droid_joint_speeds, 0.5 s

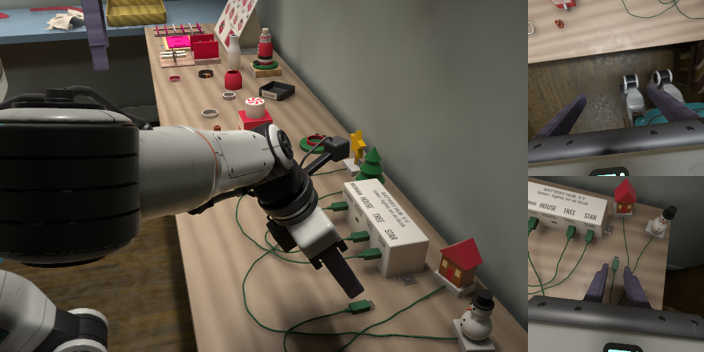R joints 106 41 -123 102 -113 50 -111, 589 -210 73, 50 3 -87, 6 -100 0, 32. L joints 138 60 -98 128 -51 101 -110, 282 231 299, 0 0 -100, 0 -100 0, 128. Torso joints 232. Base. Camera 338 -700 568, 22 83 -51, 97 -26 0

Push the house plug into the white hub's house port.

[-0.18, -0.11, -0.03, -0.21, -0.09, -0.14, 0.02, 0.75, 0.00, 0.00, 0.00, 0.00, 0.00, 0.00, 0.00, 0.00, 0.001, 0.000, 0.000, 0.000]
